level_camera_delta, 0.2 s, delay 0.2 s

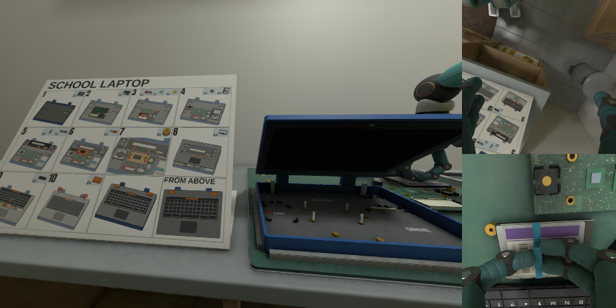R 504 147 397, 1 100 0, -100 1 10, 3, tips 0 -11 129, 12 9 130, -12 9 130. L -400 -76 79, 0 100 0, -97 0 -25, 126, tips 0 75 145, 12 -74 147, -12 -74 147. Base. Camera 165, 0 18 98, 100 0 0

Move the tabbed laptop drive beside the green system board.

R500509499500500500497t500509495i500493496m500492496 L500500500 B500500500
